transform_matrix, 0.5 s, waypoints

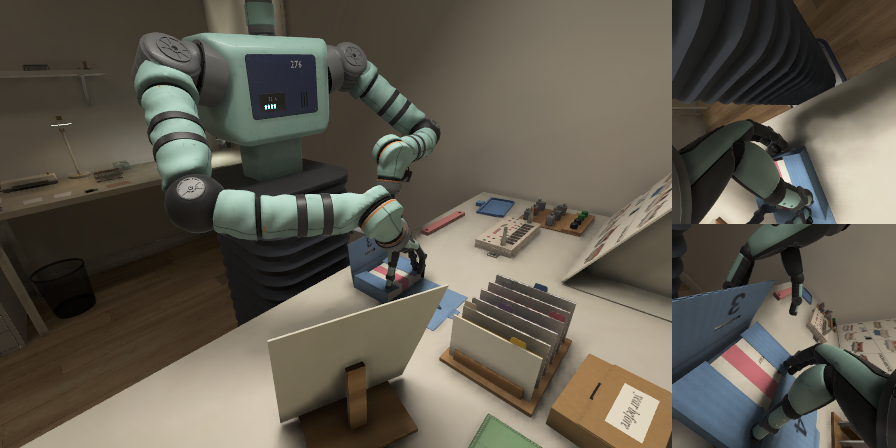R 413 19 38, 0 -1 -100, 6 100 -1, 79, tips 12 -6 105, 17 87 105, 3 84 106. L 332 90 67, 61 2 -79, 67 52 53, 61, tips 13 -3 104, 17 -76 105, 3 -77 105. Base. Camera 749 -455 422, -69 60 -41, 68 73 -6
right matrix: -0.998 0.056 -0.002 0.413 0.056 0.998 -0.013 0.019 0.001 -0.013 -1.000 0.038; gripper: 0.079; thumb: 0.012 -0.006 0.105; index: 0.017 0.087 0.105; middle: 0.003 0.084 0.106
left matrix: -0.424 0.667 0.613 0.332 0.851 0.525 0.018 0.090 -0.310 0.529 -0.790 0.067; gripper: 0.061; thumb: 0.013 -0.003 0.104; index: 0.017 -0.076 0.105; middle: 0.003 -0.077 0.105
base: 0.000 0.000 0.000

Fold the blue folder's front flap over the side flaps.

right matrix: -0.998 0.055 -0.002 0.413 0.055 0.998 -0.024 0.018 0.001 -0.025 -1.000 0.034; gripper: 0.076; index: 0.018 0.084 0.105; middle: 0.003 0.083 0.106
left matrix: -0.790 0.450 0.416 0.347 0.568 0.792 0.224 0.097 -0.229 0.414 -0.881 0.064; gripper: 0.060; thumb: 0.013 -0.004 0.104; index: 0.017 -0.075 0.105; middle: 0.003 -0.074 0.105
